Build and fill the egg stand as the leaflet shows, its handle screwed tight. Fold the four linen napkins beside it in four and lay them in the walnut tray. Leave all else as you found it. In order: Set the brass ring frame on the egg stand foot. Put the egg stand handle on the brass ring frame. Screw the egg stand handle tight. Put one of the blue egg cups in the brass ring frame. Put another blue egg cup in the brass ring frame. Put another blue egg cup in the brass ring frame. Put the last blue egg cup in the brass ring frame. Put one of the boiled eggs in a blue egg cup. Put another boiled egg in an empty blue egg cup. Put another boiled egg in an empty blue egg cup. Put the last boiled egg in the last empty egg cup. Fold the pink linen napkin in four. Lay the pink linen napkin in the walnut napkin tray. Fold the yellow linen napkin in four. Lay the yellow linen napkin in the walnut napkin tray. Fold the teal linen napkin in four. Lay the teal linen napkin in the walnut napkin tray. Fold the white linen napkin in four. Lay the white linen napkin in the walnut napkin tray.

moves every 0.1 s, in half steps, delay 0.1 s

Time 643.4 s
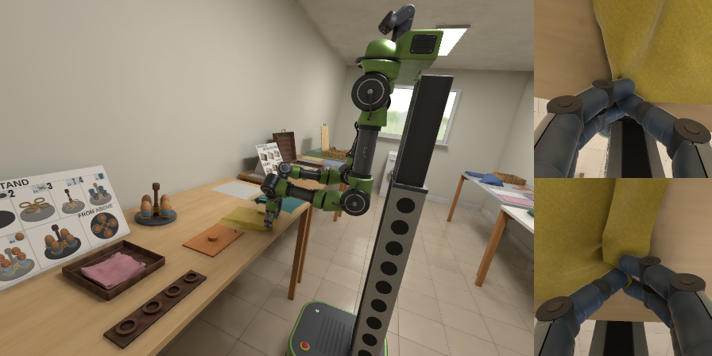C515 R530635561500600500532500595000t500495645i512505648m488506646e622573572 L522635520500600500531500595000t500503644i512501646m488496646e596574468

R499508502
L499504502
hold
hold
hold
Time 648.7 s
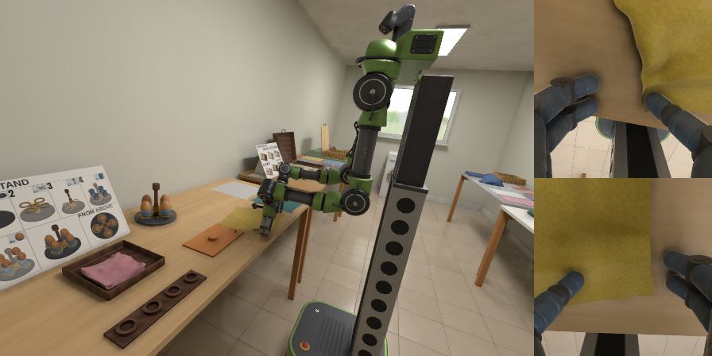C515 R533638571500600500532500595070t500457645i512542647m488545647e623573573 L519638514500600501531499595040t500528645i512471646m488471646e595574469

Rm500496500 L502492501t500505501
Rm500496500 L502486501t500507500i500496500m500496500
Rm500496500 L501480498500498500500t500503499
L501480498501490498500
L501482498504478498500
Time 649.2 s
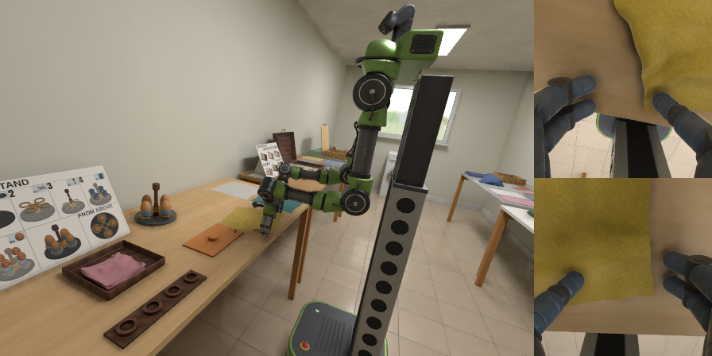C515 R533638571500600500532500595068t500457645i512542647m488542647e623573573 L519636514500600500531500595050t500535646i512468646m488468646e595574469

L498488499507468497500
L497490501508462496500
L494490501508460496500
L494490501508460496500
L494492498508460496500
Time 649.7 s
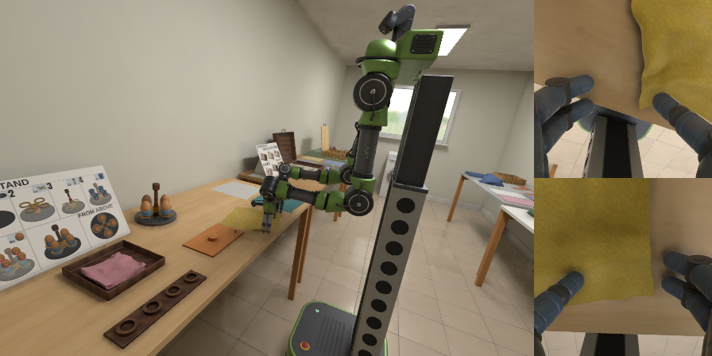C515 R533638571500600500532500595067t500457645i512542647m488541647e623573573 L519633514502600505510495599050t500535645i512467646m488467646e598574468

Rm500499500 L493492500508462496500
L490490501508462496500
L490490501508462496500
L490490501508460496500
L490492501508460496500
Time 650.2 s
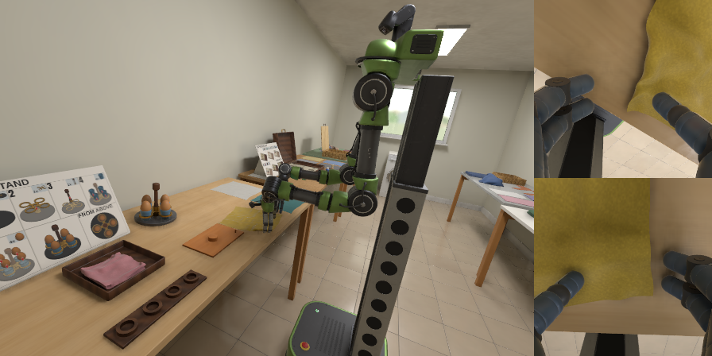C515 R533638571500600500532500595067t500457645i512542647m488541647e623573573 L517631514504599511481490598050t500535645i512467646m488467646e601573468

L487490501507460497500
L486490503507460497500
Rm500500501 L486490503507462497500
L489492502507466497500
L490494501507474497500
